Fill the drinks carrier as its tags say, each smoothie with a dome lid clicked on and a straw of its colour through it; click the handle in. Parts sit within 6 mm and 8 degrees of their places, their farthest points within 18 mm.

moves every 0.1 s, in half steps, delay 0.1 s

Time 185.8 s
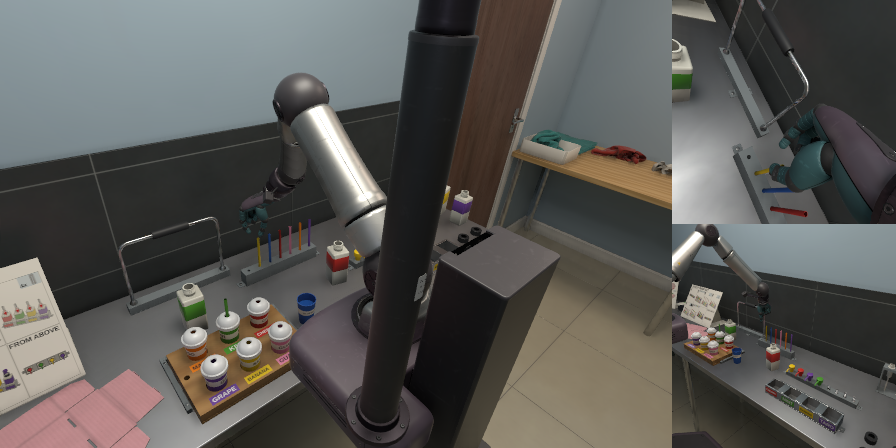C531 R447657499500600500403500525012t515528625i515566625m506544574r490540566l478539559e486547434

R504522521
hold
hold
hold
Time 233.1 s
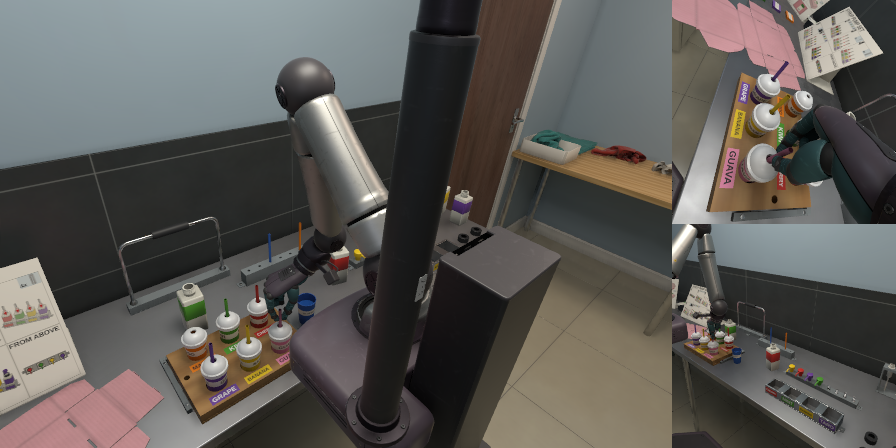C531 R475671424495600497406494466000t515537624i516557625m507545563r490543556l478542551e489536424

Rt500502499i500498499
Rt500499500i500501500
Rt500497500i499503500
Rt500495500i499505500
Rt500490500i499510500m500498503r500498504l500499504
Rt500493500i499507500m500499507r500499503l500499503
Rm500499505r500498506l501498505
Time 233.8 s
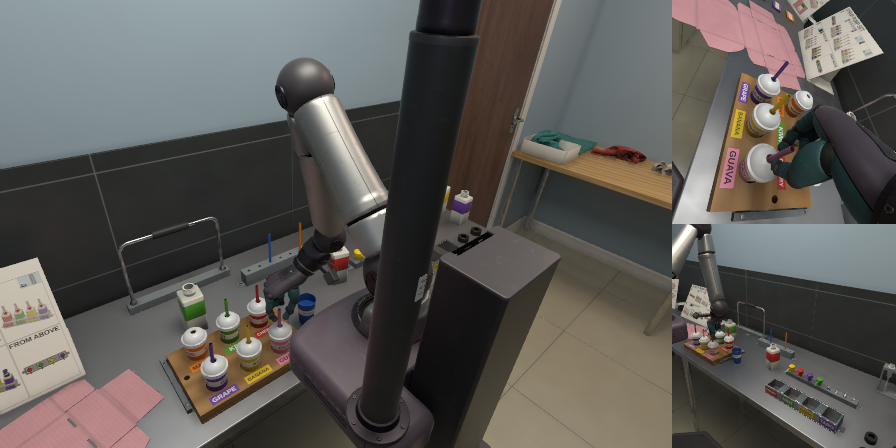C531 R475671424495600497406494466009t515530624i515564625m507544565r490542558l478541553e489536424

Rm500500503r500499504l500500503
Rm500500502l500500503
Rr500500502l500500503
Rm499500502r500500502l500500502
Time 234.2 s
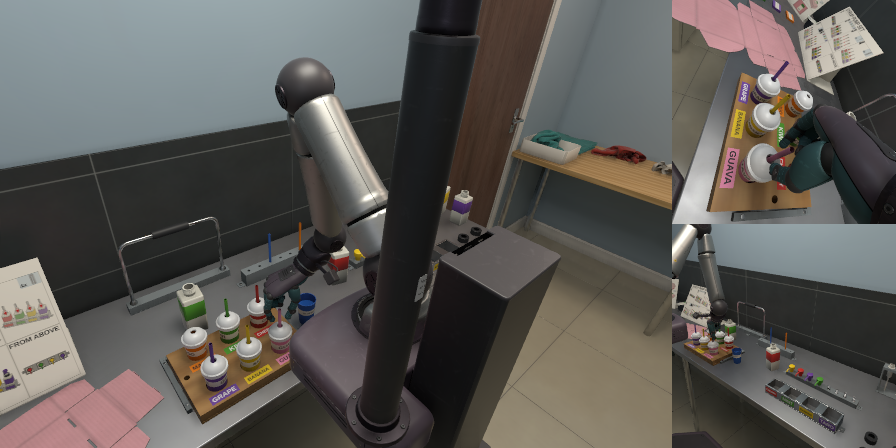C531 R475671424495600497406494466012t515528624i515566625m507543570r490540563l478540557e489536424

R502496501m499500502r500500502
R502480501m500500502r500500502l501500501
R502460501m500500502r500500502
R503444500i500499500m500500502
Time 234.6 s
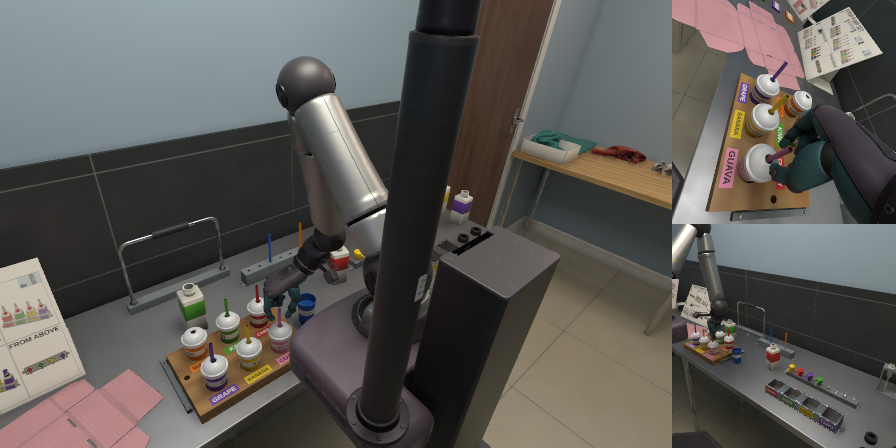C531 R475669425495600497406494466012t515528624i515567625m506543572r490540565l479540559e490534422

R503438502l500499501
R503444520m500501502
R504452541500502500500
R502462572500504500500
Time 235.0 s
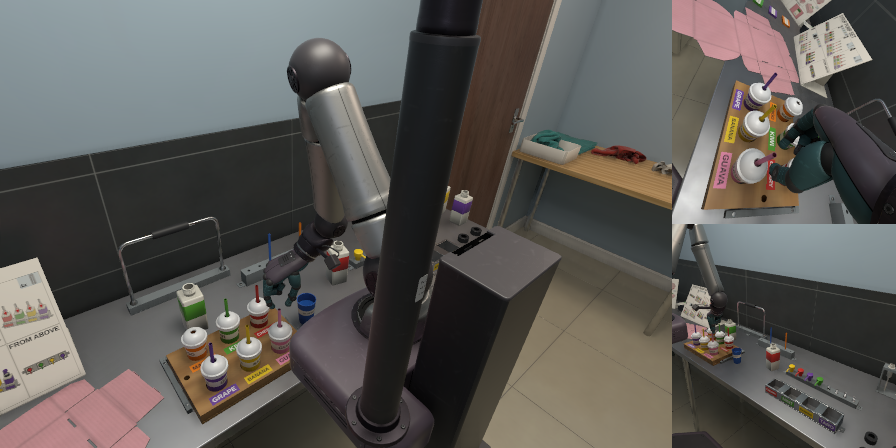C531 R475659427495600498406494466012t515528624i515566625m506543574r490540566l479539560e496526415

R504470599500508500500
R504478622501510498500
R506486636501514498500
R507490642500516497500
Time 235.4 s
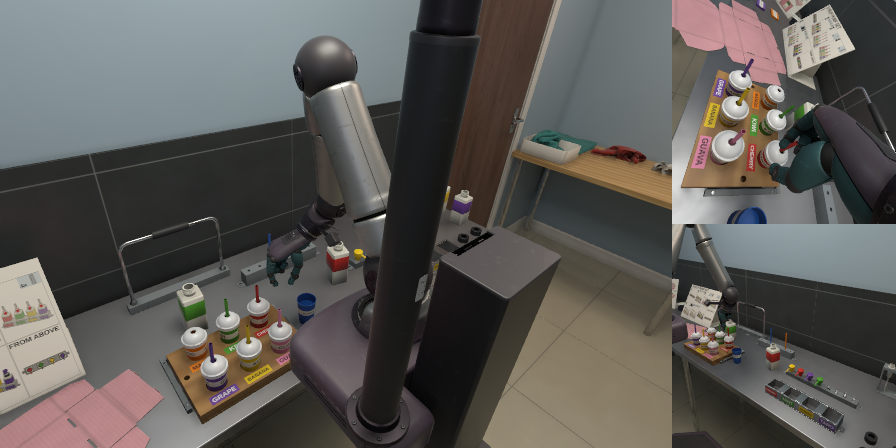C531 R475655445495600498404495471012t515528624i515566625m506544574r490540566l479539560e497527418

R507494645501516498500
R506496643502516497500
R507496642502516497500
R507496642502516497500
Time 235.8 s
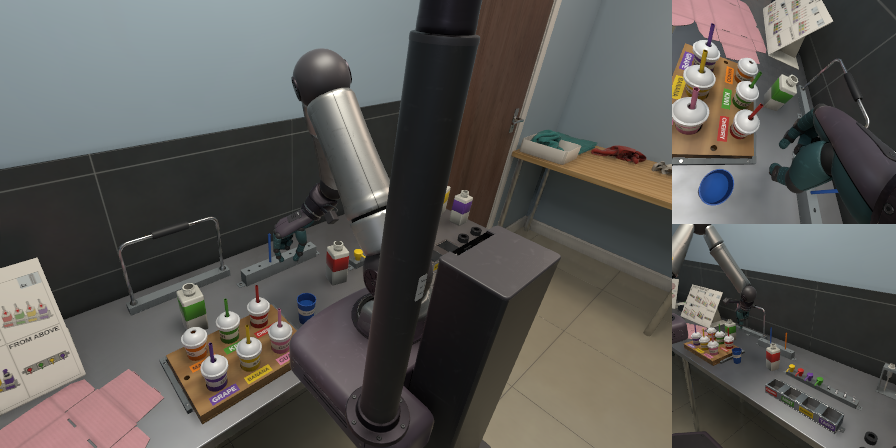C531 R476654469497600499402497480012t515528624i515566625m506544574r490540566l479539560e495534426

R506496643501516498500
R506496643501516498500
R506498643501518498500
R504498642502518497500
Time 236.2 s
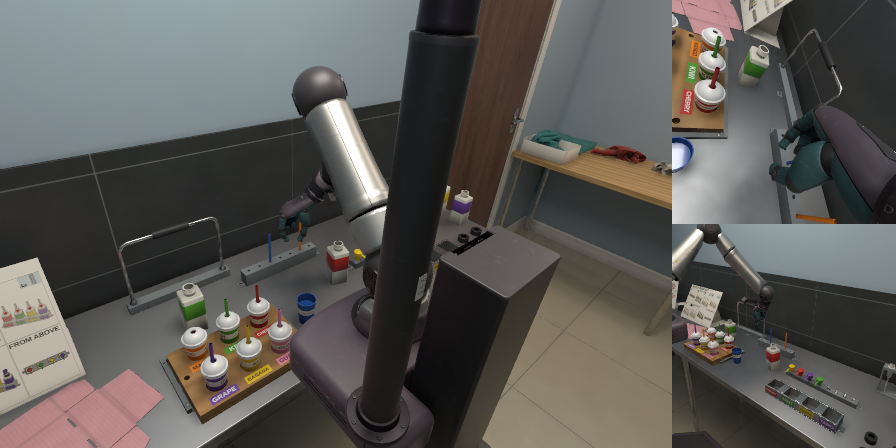C531 R477654492498600499401498489012t515528624i515566625m506544574r490540566l479539560e495543436

R505500640502516497500
R505504638502514497500
R506510630503512500500
R505518615503510500500
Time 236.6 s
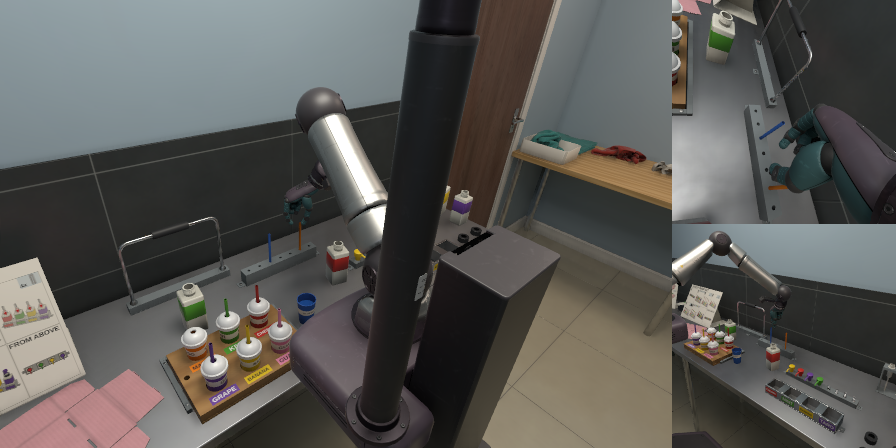C531 R478655515500600499400500497012t515528624i515566625m506544574r490540566l479539560e496555447

R504524596
R503530568
R501532541
R501522518
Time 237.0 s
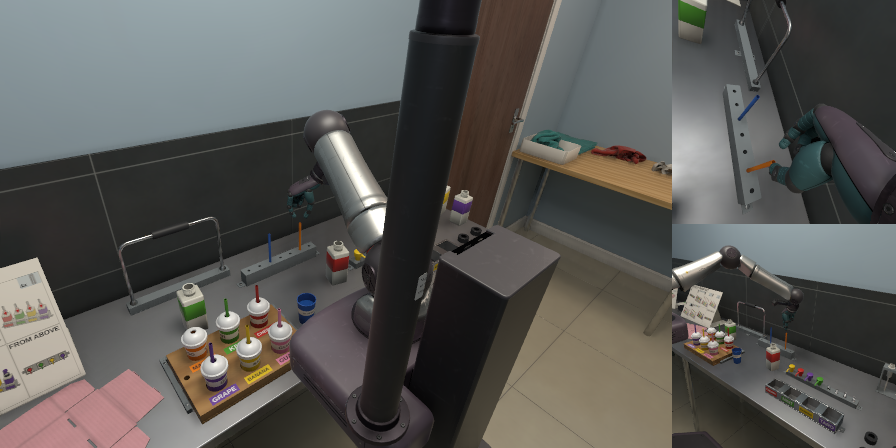C531 R479659529500600500400500500012t515528624i515566625m506544574r490540566l479539560e499567455

R501512506
hold
hold
hold
hold
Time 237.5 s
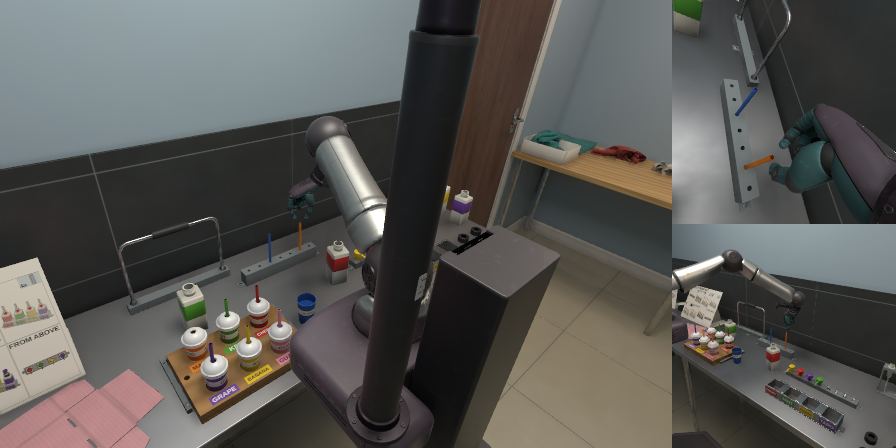C531 R479661530500600500400500500012t515528624i515566625m506544574r490540566l479539560e500569455

hold
R500496497
hold
hold
R501498496
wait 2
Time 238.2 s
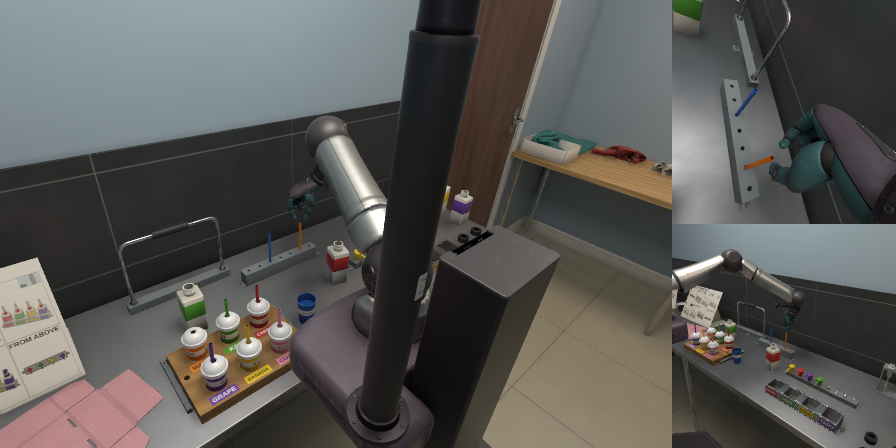C531 R478661529500600500400500500012t515528624i515566625m506544574r490540566l479539560e500569455

hold
R501516498
R501532498
R501550498
R501554498
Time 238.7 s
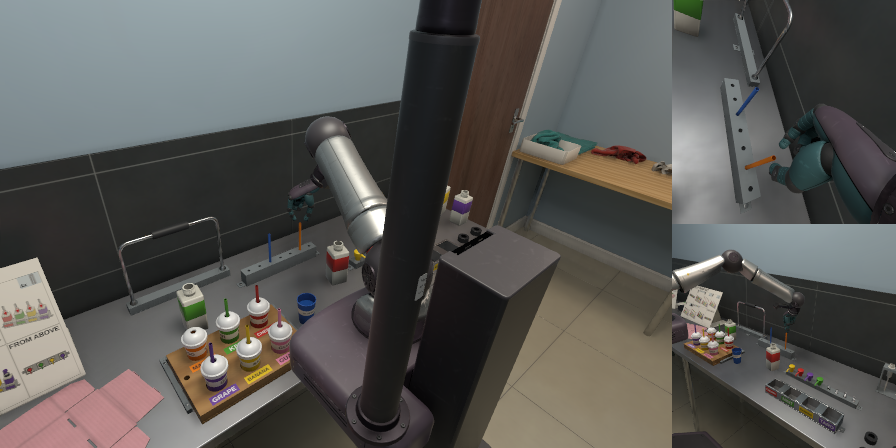C531 R478664529500600500400500500012t515528624i515566625m506544574r490540566l479539560e500571456

R501548498
R501536498
R500520497
R500510497
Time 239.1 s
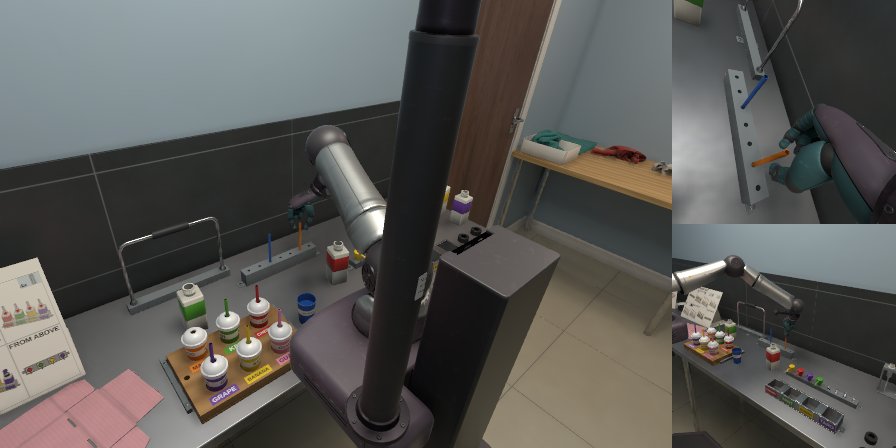C531 R479672530500600500400500500012t515528624i515566625m506544574r490540566l479539560e500575458

hold
hold
hold
R501498498t500505500i501495500
hold
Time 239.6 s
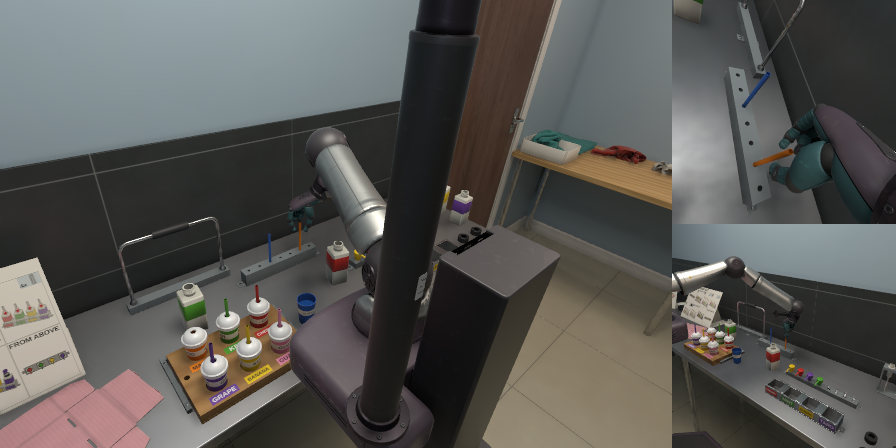C531 R478673529500600500400500500012t515528624i515566625m506544574r490540566l479539560e500576458

Ri501495500
Rt500504500i500495500
Rt500504500i500495500
Rt500504500i500495500
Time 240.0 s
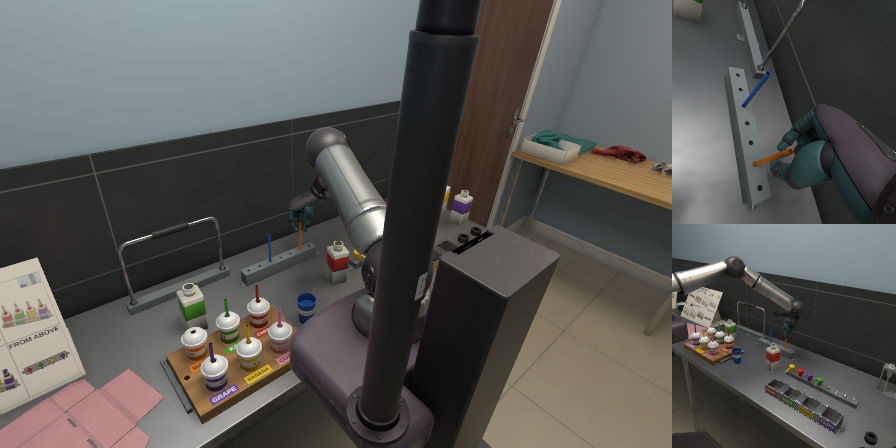C531 R479672529500600500400500500002t515534624i516559626m506544574r490540566l479539560e500576458

Rt500504500i501495500
hold
Rt500504498i501495498m500500499l500500499
Rt501508497i501492496m500500497r500500497l501500497
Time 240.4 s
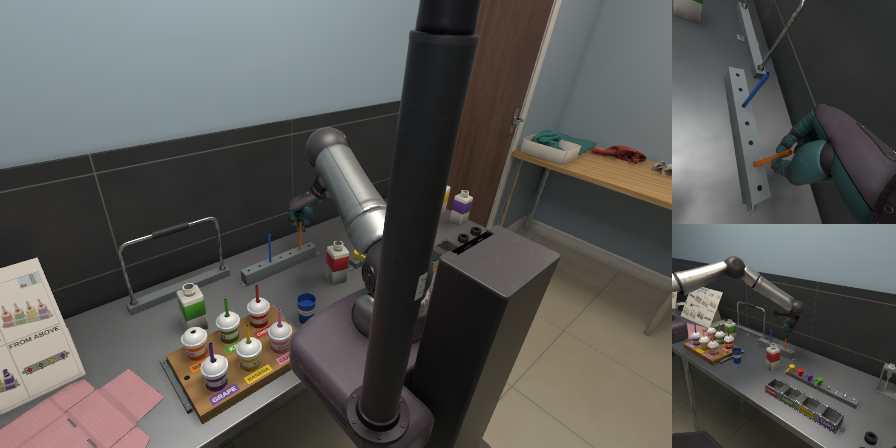C531 R478672529500600500400500500000t515536625i516556626m506544574r490540566l479539560e500576458

R501496498t501509497
R501478498i501492497m500500497r500500497l501501497
R501454498m500500497r500500497l501500497
R500428497m500500497r500500497l500500498
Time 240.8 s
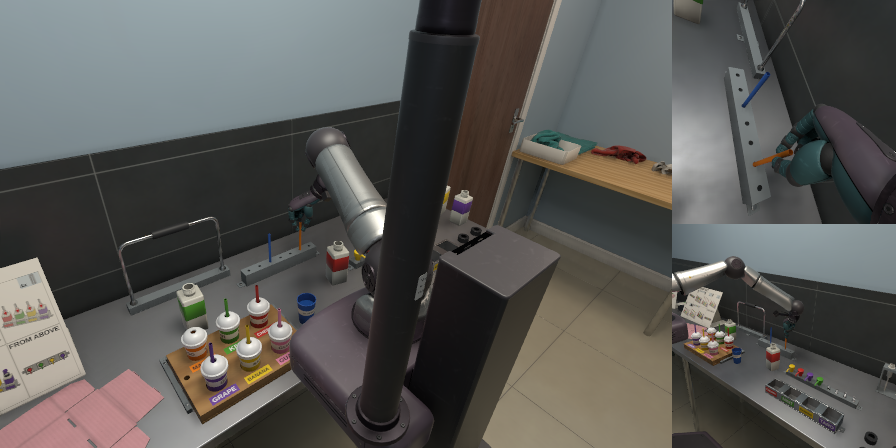C531 R479671530500600500400500500000t515537624i516555625m506544571r490540563l479539556e500574457

R501414496m500500497r500500497l500500498
R497418490e502448481
R495430481m500500497r500501497l500501498
R482442458
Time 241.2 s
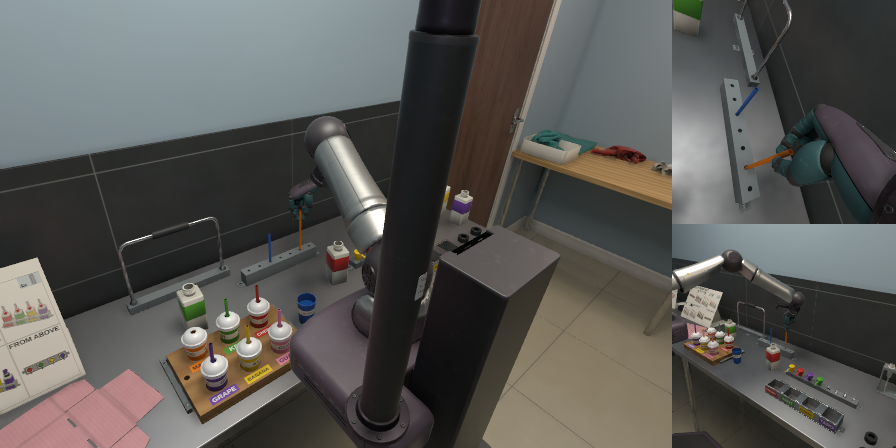C531 R478659529500600501400500500000t515537624i516555625m507544568r490540560l479540554e499566454

R468448433m500500497l500501498
R455452405499498502500m500500497r499501498
R446458383
R442464372499498502500
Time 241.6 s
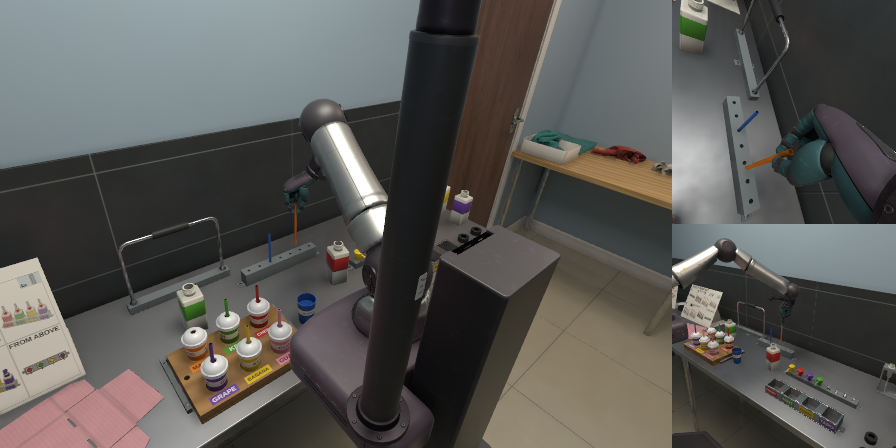C531 R473650518499600500400499500000t515537624i516555625m507544564r490541557l478541552e494553444

R439468367499496502500m500501499r500502499l500501499
R439472367
R440472365500496503500
R440474365500496503500
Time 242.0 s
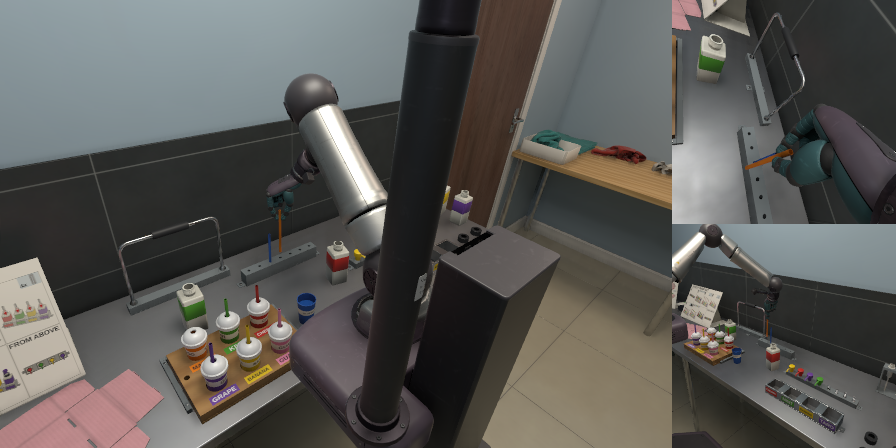C531 R463645497498600500400498498000t515537624i516555625m507545563r490543556l478542551e490540429

R440474365
R439474367498496503500
R439474367498496503500
R440474365
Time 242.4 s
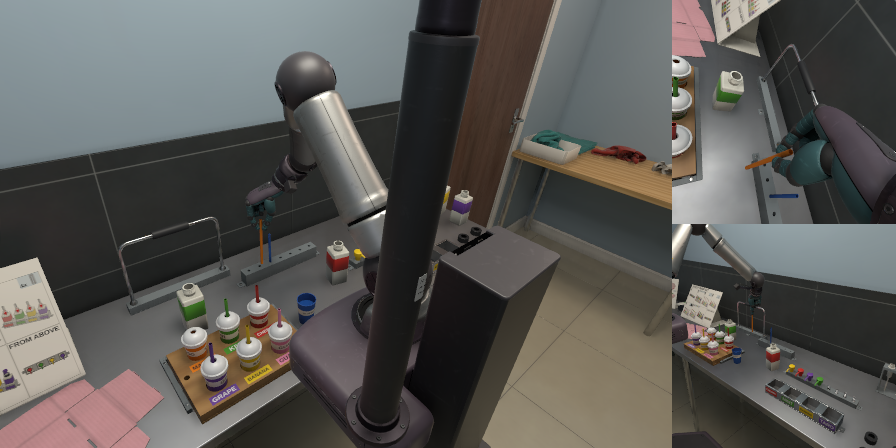C531 R452641476497600500400497496000t515537624i516555625m507545563r490543556l478542551e490530414

R440474365500496503500
R440474365500496503500
R440474368
R440476368499496502500
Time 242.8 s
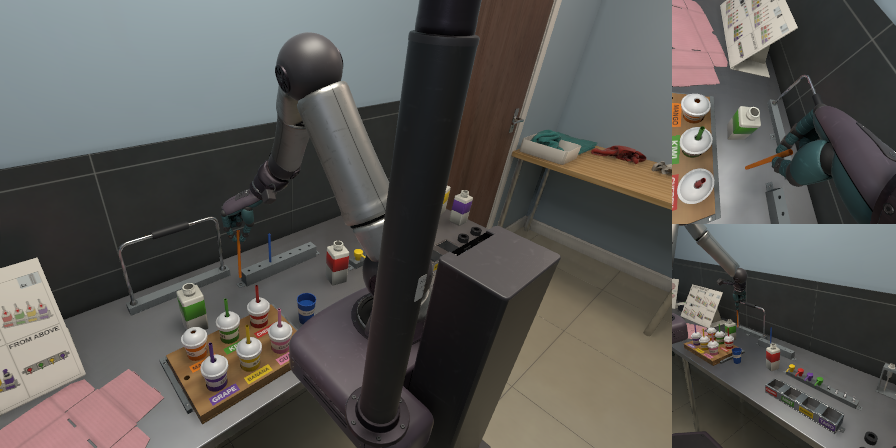C531 R441637454495600500400495494000t515537624i516555625m507545563r490543556l478542551e494522401

R440478368498496503500
R442482369
R445488374
R451498389500498503500
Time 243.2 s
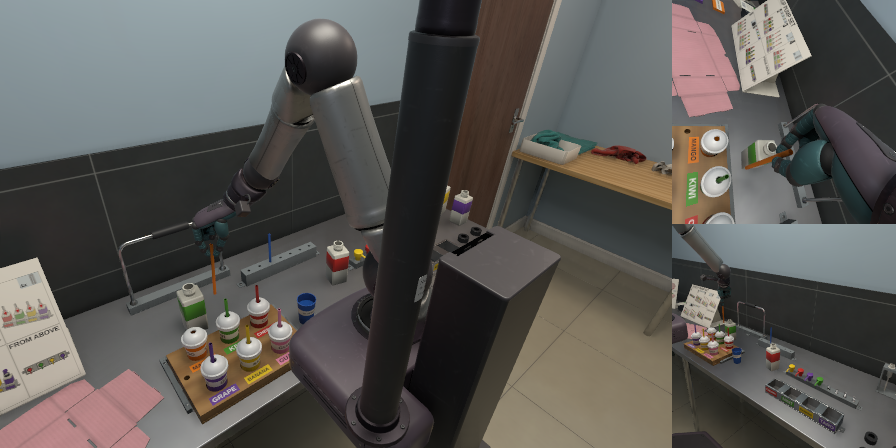C531 R431634432494600500400494492000t515537624i516555625m507545563r490543556l478542551e498518391

R461510409
R473520436
R483524459500500500500
R495520481
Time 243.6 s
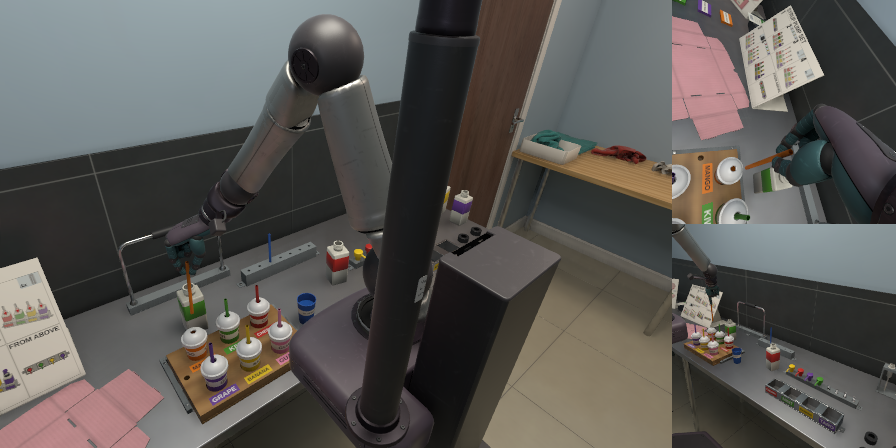C531 R424636418493600500401494491000t515537624i516555625m507545563r490543556l478542551e497518388

Rt502509498
hold
hold
hold
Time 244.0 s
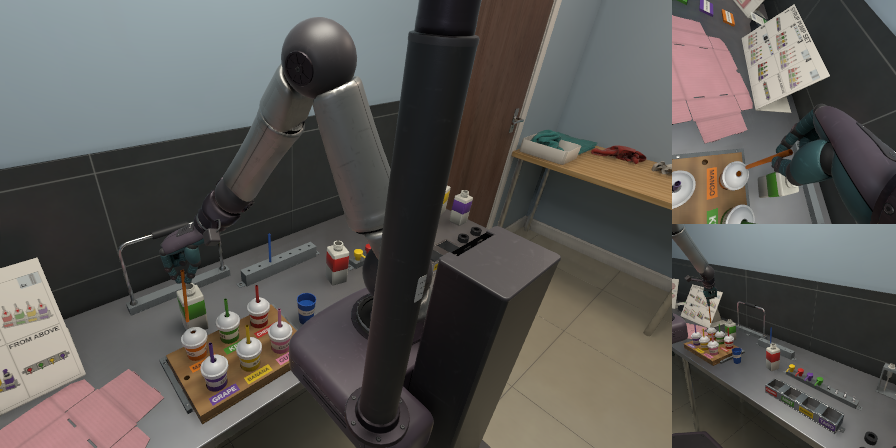C531 R423638417494600500401494492000t516537624i516555625m507545563r490543556l478542551e496519388

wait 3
R504498501
hold
hold
R503506500500500497500
R502514501500500493500
R500522500500500490500
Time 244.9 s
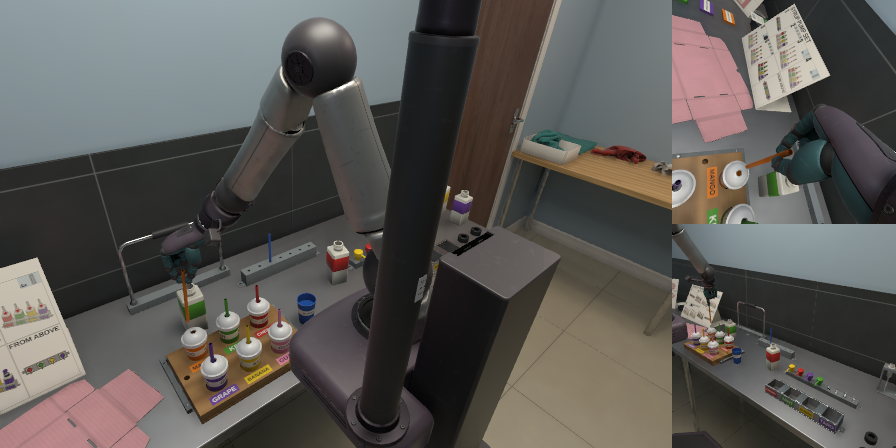C531 R424639417495600500400495492000t516537625i516555625m507545563r490543556l478542551e495519388

R500524500501500488500
R500528500500500490500
R500530500
R500532500
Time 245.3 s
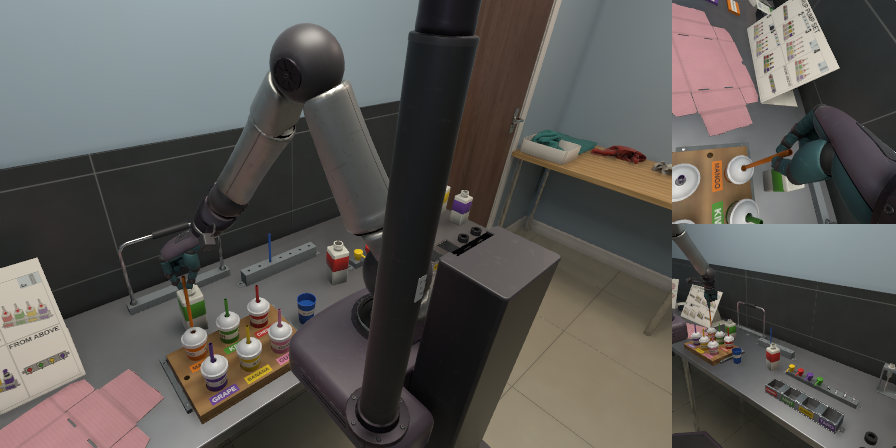C531 R423643417501600500400501492000t516537625i516555625m507545563r490543556l478542551e491521389

R500534500
R503544500
R503556500
R503572500
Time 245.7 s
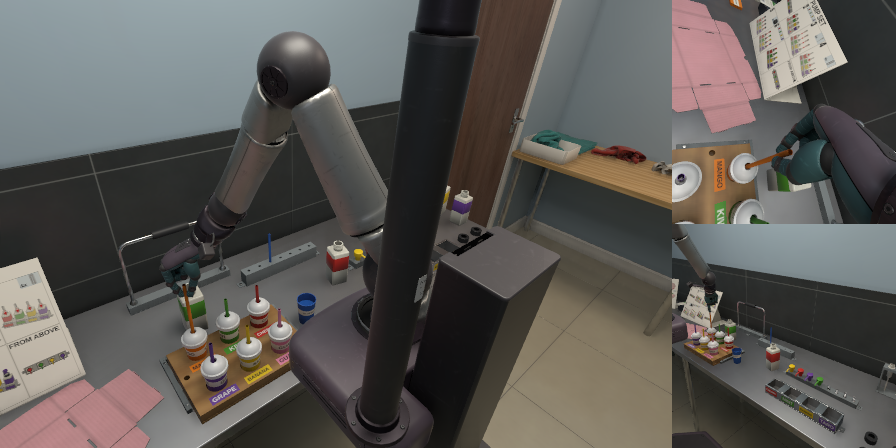C531 R423650417501600500400501492000t516537625i516555625m507545563r490543556l478542551e486525391

R503584500
R503586500
R503582500
R503566500
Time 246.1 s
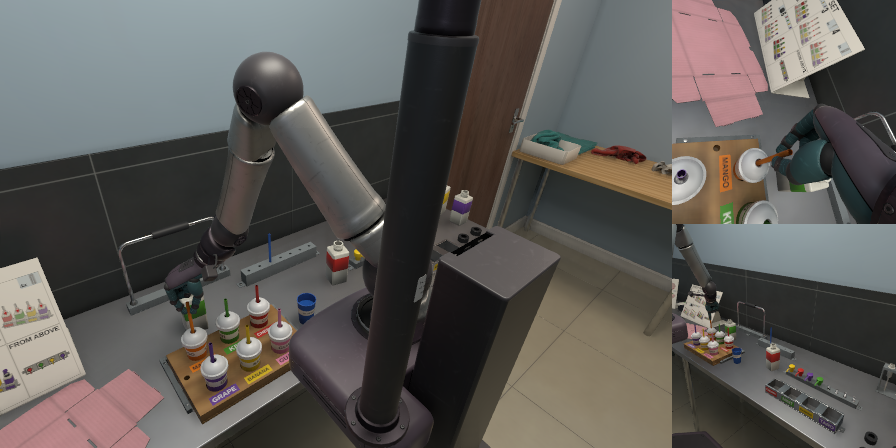C531 R423664417502600500400502492000t516537625i516555625m507545563r490543556l478542551e476533395

R503548500
R504528501
hold
hold
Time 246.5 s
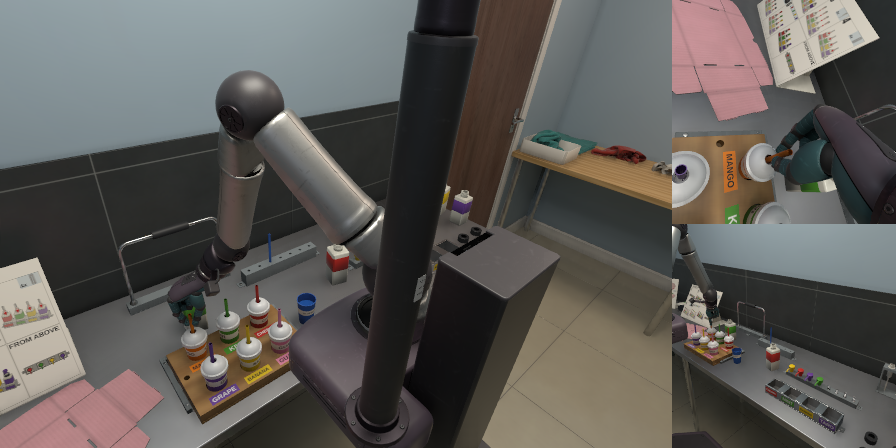C531 R423671417501600500400501491000t516537625i516555625m507545563r490543556l478542551e471538396

hold
Rt501507498i501494499
Rt500502499i500498499
Rt500499500i500501500
R503500500t500497500i500503499
Rt500495500i499505500
Rt500491500i499510500m500499505r500498504l500498504
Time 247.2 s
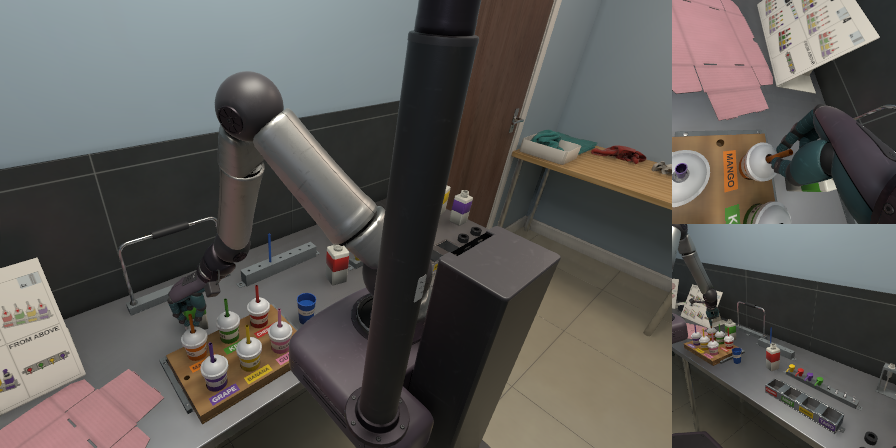C531 R423671417501600500400501492001t515535625i516557625m507545563r490543556l478542551e471538396

Rt500493500i499507500m500499504l500499503
Rt500496500m500499507r500498507l501498506
Rm500500504r500500504
Rm499501504r500500504l500500503
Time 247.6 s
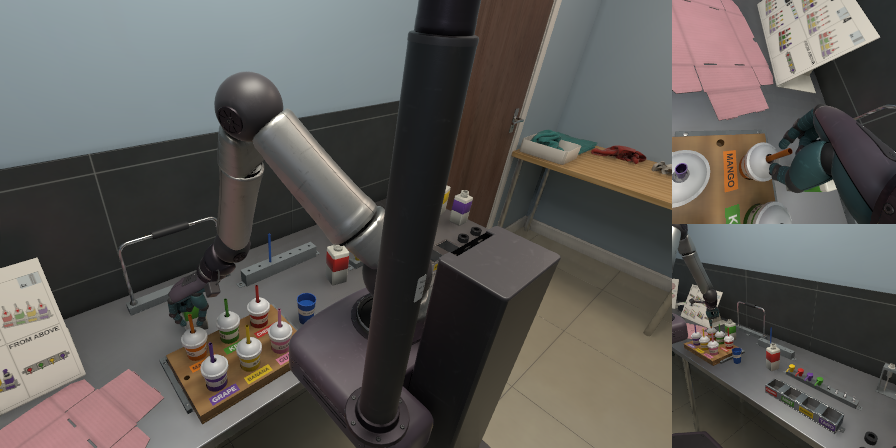C531 R423671417501600500400501492012t515528625i515565625m507544569r490541562l478539556e471538396

Rm499500502r500500502l500500502
Rm500500502r500500502
R503496500m500500502
R503478500m500500502r500499501l501500501
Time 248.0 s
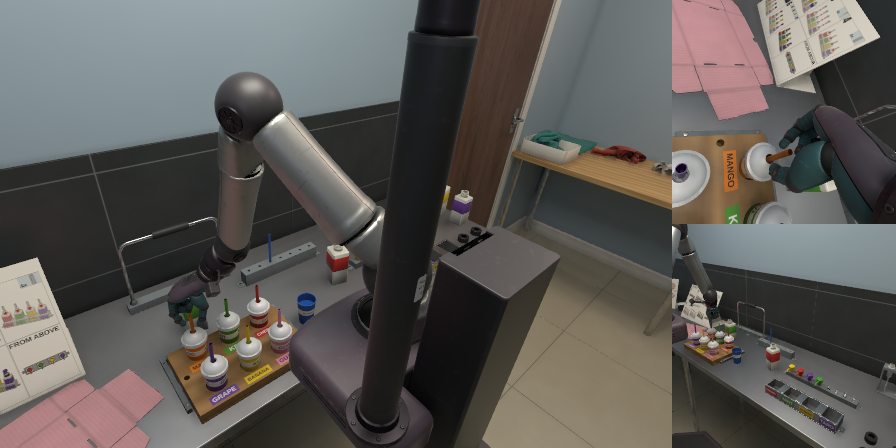C531 R423671417501600500400501492012t515527625i515566625m506544572r490541565l478539558e471538396

R503458500m500500502r500499501
R504440501
R509430502m500500501
R521422511500508500500
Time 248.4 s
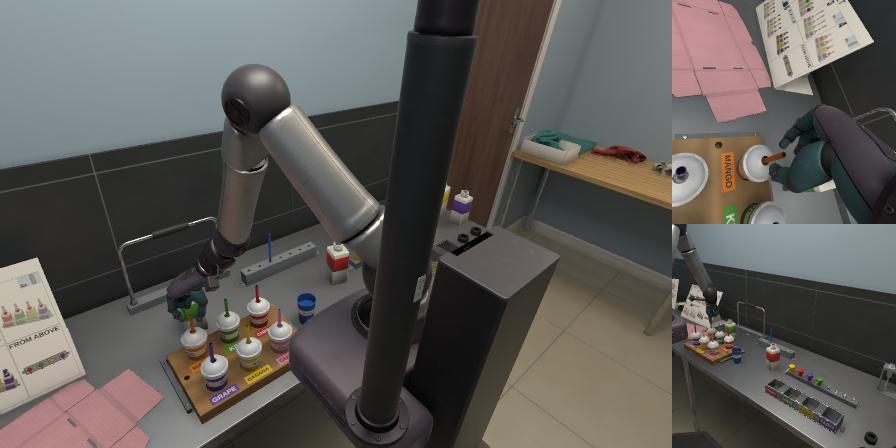C531 R423664417501600500400501492012t515527625i515566625m506544574r490540566l479539559e477532395

R539416522500516500500
R563410536500528500500
R581406545502538501500
R592406551502544501500
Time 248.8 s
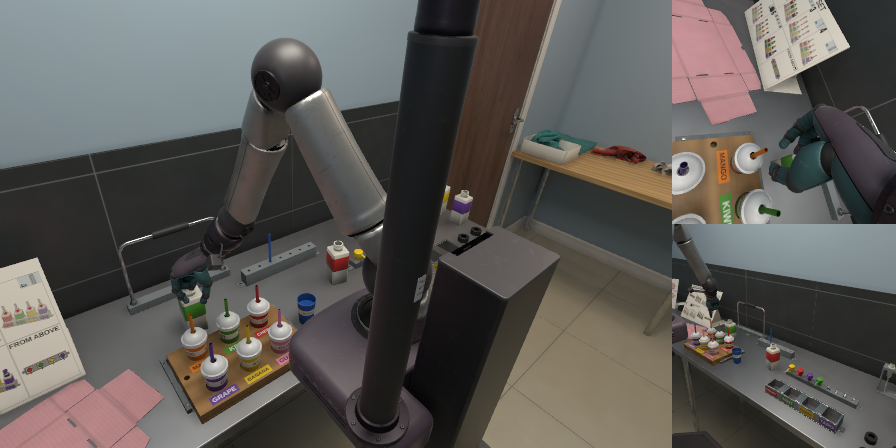C531 R429651421501600500400501501012t515527625i515566625m506544574r490540566l479539559e492522393

R595408553502546501500
R589418551499542502500
R579430545499536502500
R563448536500524500500
